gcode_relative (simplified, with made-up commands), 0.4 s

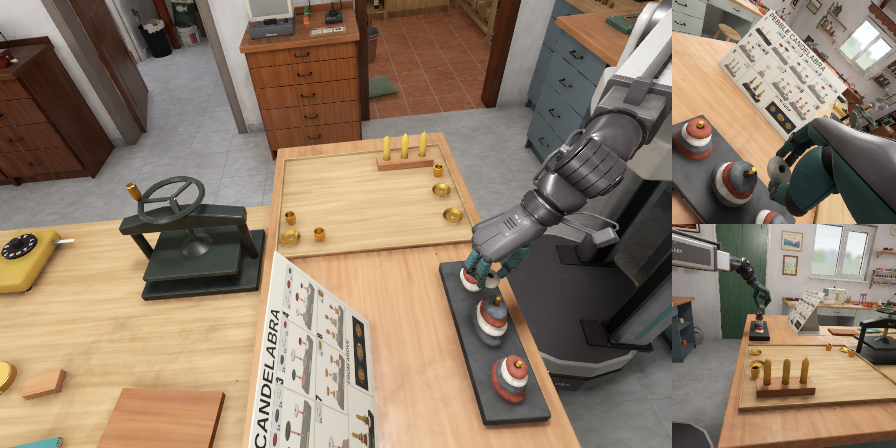R 449 492 974, 1 -1 -100, 93 38 1, 26, tips 15 27 121, 23 69 123, 6 67 122, -8 28 65, -17 31 56. Base. Camera 612 905 1532, 17 -67 -72, -98 -15 -9

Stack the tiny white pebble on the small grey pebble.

G91 G1 X-15.3 Y16.6 Z-2.1 A0.0 B0.3 C3.9 S10.7
